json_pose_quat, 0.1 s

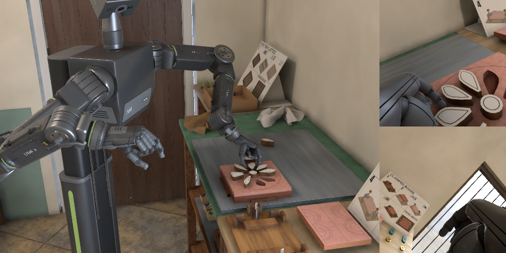R 390 -450 368, 54 20 -82, 77 28 57, 19, tips 12 17 104, 13 62 105, 5 36 62, -8 34 55, -18 33 50. L 471 177 62, 19 -34 -92, -86 -50 0, 21, tips 12 -16 104, 13 -63 105, 6 -37 54, -8 -35 49, -18 -35 44. Base. Camera 803 -1265 811, -34 86 -38, 93 35 -3
{"right": {"position": [0.390, -0.450, 0.368], "rotation": [0.171, 0.545, 0.783, 0.247], "gripper": 0.019, "thumb": [0.012, 0.017, 0.104], "index": [0.013, 0.062, 0.105], "middle": [0.005, 0.036, 0.062], "ring": [-0.008, 0.034, 0.055], "little": [-0.018, 0.033, 0.050]}, "left": {"position": [0.471, 0.177, 0.062], "rotation": [0.100, 0.850, -0.489, 0.170], "gripper": 0.021, "thumb": [0.012, -0.016, 0.104], "index": [0.013, -0.063, 0.105], "middle": [0.006, -0.037, 0.054], "ring": [-0.008, -0.035, 0.049], "little": [-0.018, -0.035, 0.044]}, "base": [0.000, 0.000, 0.000]}

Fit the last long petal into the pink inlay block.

{"right": {"thumb": [0.013, 0.017, 0.104], "index": [0.012, 0.062, 0.105]}, "left": {"gripper": 0.023, "thumb": [0.013, -0.015, 0.104], "index": [0.013, -0.064, 0.105], "middle": [0.006, -0.037, 0.059], "ring": [-0.008, -0.034, 0.055], "little": [-0.017, -0.034, 0.048]}}
